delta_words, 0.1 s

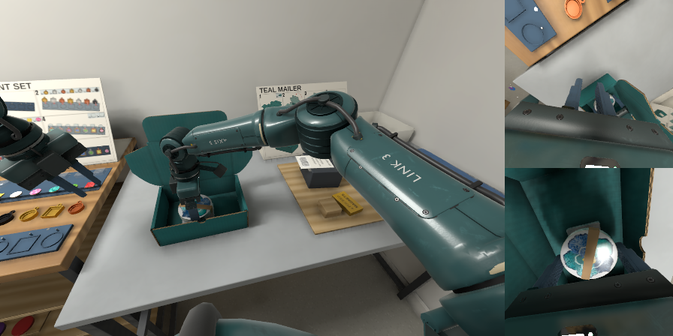R -162 415 357, 0 100 0, 25 0 -97, 94. L -375 287 310, 13 96 23, 49 -27 83, 26. Base. Camera 461, 0 61 79, 100 0 0

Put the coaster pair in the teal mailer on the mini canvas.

R right 1 down 13 away 1 tipaway 0 open 12 L near 1 B500500500
